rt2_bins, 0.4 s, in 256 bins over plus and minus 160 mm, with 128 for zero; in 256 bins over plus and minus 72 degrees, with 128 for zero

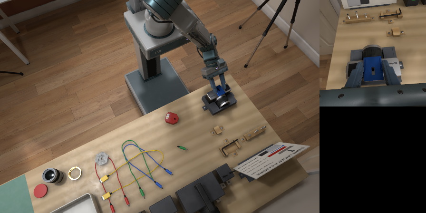R 508 90 945, 71 1 -70, 0 -100 -1, 39. Base. Camera 820 -374 1841, -37 17 -91, 46 89 -2

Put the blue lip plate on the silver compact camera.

0 129 128 124 128 128 128 188 128 128 128
